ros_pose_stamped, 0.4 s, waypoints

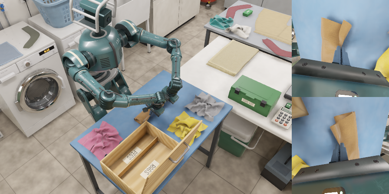R 441 -11 845, -33 1 -94, -94 2 34, 2. L 445 126 844, -33 -1 -94, 94 -1 -33, 2. Base. Camera 1140 -798 2084, -48 51 -72, 75 66 -4
right_pose: {position: {x: 0.4411, y: -0.0105, z: 0.8452}, orientation: {x: 0.688, y: -0.705, z: -0.123, w: 0.117}}
right_gripper: {position: 0.0022}
left_pose: {position: {x: 0.4450, y: 0.1264, z: 0.8440}, orientation: {x: -0.699, y: -0.694, z: 0.125, w: 0.115}}
left_gripper: {position: 0.0022}
base: {forward: 0.0000, left: 0.0000, turn_left: 0.000}

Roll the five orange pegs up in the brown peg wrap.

right_pose: {position: {x: 0.4426, y: -0.0101, z: 0.8364}, orientation: {x: 0.694, y: -0.710, z: -0.087, w: 0.078}}
right_gripper: {position: 0.0000}
left_pose: {position: {x: 0.4457, y: 0.1259, z: 0.8354}, orientation: {x: -0.705, y: -0.700, z: 0.085, w: 0.078}}
left_gripper: {position: 0.0000}
base: {forward: -0.0002, left: 0.0000, turn_left: 0.000}
